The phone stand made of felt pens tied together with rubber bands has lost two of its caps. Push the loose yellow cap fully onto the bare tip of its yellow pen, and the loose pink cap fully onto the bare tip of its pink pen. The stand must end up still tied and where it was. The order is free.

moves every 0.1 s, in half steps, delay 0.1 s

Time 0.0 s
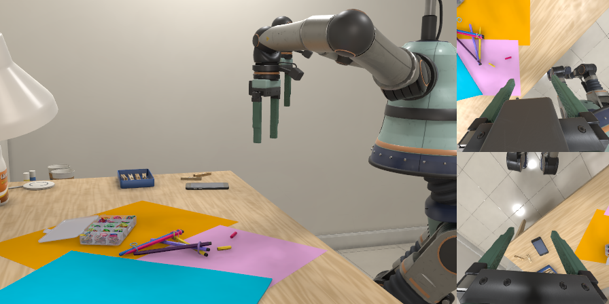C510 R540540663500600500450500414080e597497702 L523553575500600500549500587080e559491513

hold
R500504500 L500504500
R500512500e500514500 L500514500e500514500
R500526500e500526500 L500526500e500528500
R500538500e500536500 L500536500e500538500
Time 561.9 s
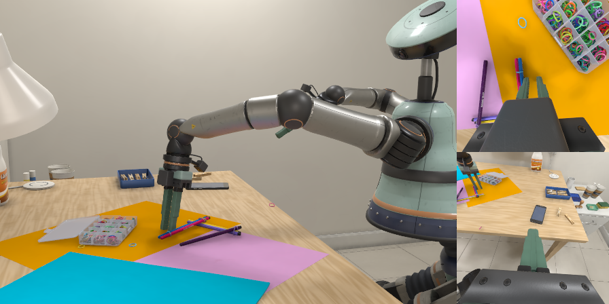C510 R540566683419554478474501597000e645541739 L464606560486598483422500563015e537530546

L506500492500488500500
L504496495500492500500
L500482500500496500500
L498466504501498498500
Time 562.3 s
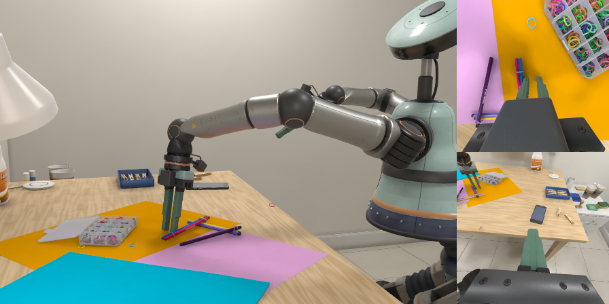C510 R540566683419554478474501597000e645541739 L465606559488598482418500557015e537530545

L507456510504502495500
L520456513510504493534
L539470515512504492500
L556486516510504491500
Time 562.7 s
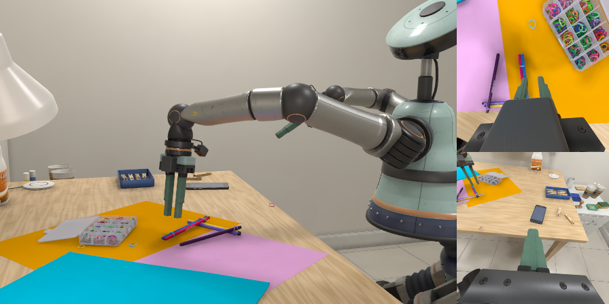C510 R540566683419554478474501597000e645541739 L468597561491599487418500558026e539527544

L563498515508504492500
L563504515507504494500
L563508517507502494500
L563510517508502492500
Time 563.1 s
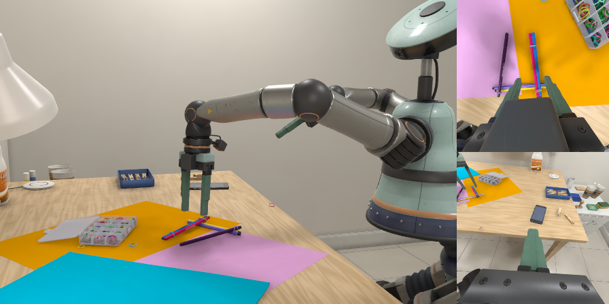C510 R540566683419554478474501596000e645541739 L481597564495600494420500560049e544524534

L562512514508502492500
L559516515508502492500
L545520513506502496500
L527522508e506518481
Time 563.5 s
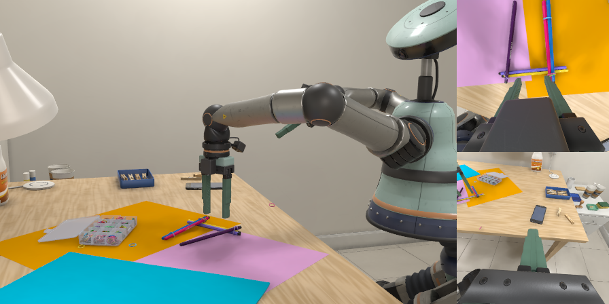C510 R540566683419554478474501597000e645541739 L494600568500600499421500561049e549526526

L514514502501500498500
hold
hold
hold
hold
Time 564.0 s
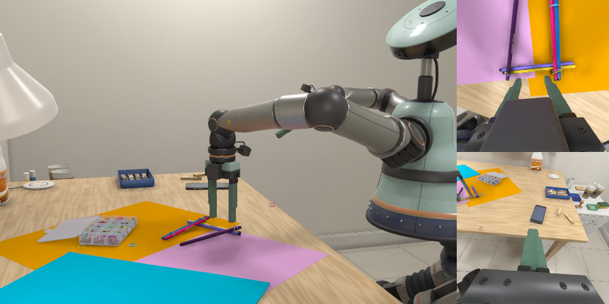C510 R540566683419554478474501597000e645540739 L497602569500600500421500562049e550528523

hold
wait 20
L500510500
L500520500
L501524498
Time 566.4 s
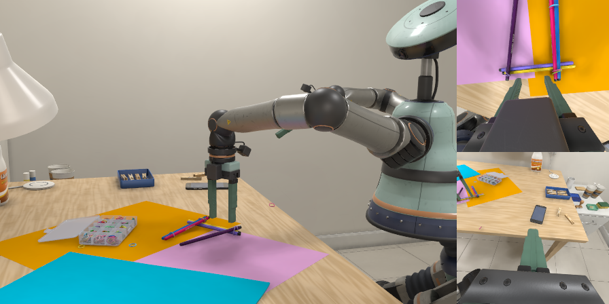C510 R540566683419554478474501597000e645540739 L496603569500600500421500562049e550529523

L501520498
L498512495
L491504490
L486500487
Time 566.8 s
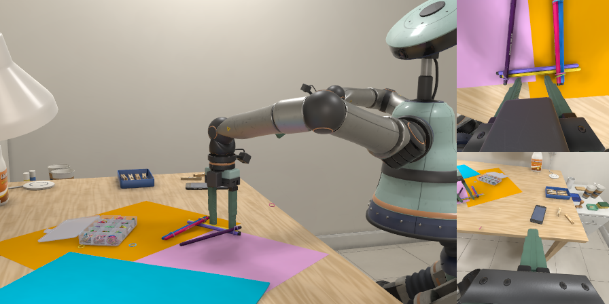C510 R540566683419554478474501597000e645540739 L496607568500600500421500562049e549530523

L482500486
L481500483
L482500481
L484500482
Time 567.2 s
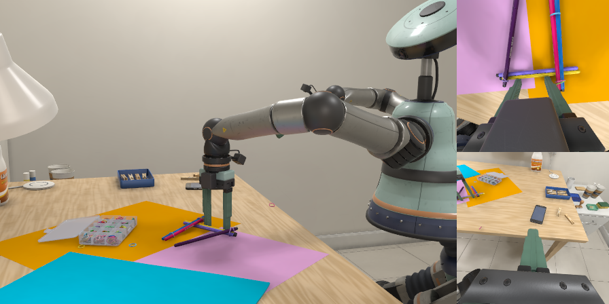C510 R540566683419554478474501597000e645540739 L493607565500600500421500562049e549530523

L484500482
L485500480500502500500
L485500480
L487500479500502500500
